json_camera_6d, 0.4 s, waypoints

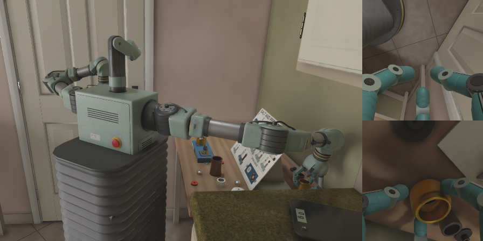R 524 269 1064, -10 85 52, -25 -53 81, 48, tips 0 -28 145, 31 14 146, -31 14 146. L -423 -66 1426, -4 94 33, -89 -18 41, 23, tips 0 20 147, 17 -10 147, -17 -10 147. Base. Camera 605, 4 -94 -33
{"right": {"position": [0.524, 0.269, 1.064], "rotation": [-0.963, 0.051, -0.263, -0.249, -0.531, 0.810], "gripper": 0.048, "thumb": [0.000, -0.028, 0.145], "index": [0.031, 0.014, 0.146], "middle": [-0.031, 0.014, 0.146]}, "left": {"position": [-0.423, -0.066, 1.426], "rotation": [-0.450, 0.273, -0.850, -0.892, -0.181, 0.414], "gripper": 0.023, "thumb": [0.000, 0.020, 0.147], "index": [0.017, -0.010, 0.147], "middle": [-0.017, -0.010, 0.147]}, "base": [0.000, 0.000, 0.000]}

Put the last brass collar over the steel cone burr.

{"right": {"position": [0.532, 0.109, 1.032], "rotation": [-0.995, -0.006, -0.103, -0.083, -0.534, 0.841], "gripper": 0.033, "thumb": [0.000, -0.028, 0.145], "index": [0.022, 0.013, 0.144], "middle": [-0.021, 0.012, 0.144]}, "left": {"position": [-0.423, -0.067, 1.426], "rotation": [-0.450, 0.274, -0.850, -0.892, -0.180, 0.414], "gripper": 0.024, "thumb": [0.000, 0.020, 0.146], "index": [0.018, -0.010, 0.147], "middle": [-0.017, -0.010, 0.147]}, "base": [0.000, 0.000, 0.000]}
